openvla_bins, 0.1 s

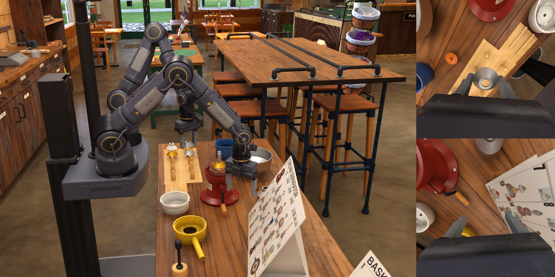R 123 194 1463, 2 93 37, 86 17 -48, 89. L -92 27 1808, 1 93 37, -80 23 -55, 57. Base. Camera 1602, -2 -93 -37

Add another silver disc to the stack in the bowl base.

128 128 128 128 128 128 206 140 127 110 128 128 128 118 128 128 128
